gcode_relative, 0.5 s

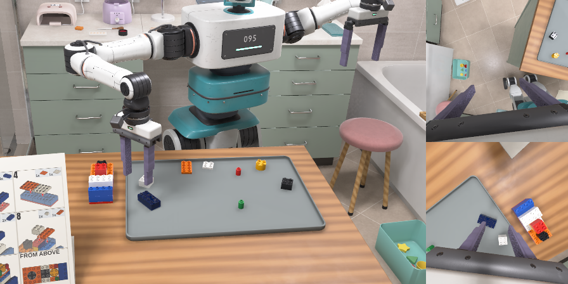R 396 -497 84, 0 0 -100, -90 -43 0, 64. L 364 288 297, 0 0 -100, 0 -100 0, 128. Base. Camera 1511 -936 838, -75 45 -48, 49 87 5

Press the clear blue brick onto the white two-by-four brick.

T1 G91 G1 X27.1 Y17.1 Z-29.9 A0.1 B0.0 C-11.5 S64.4
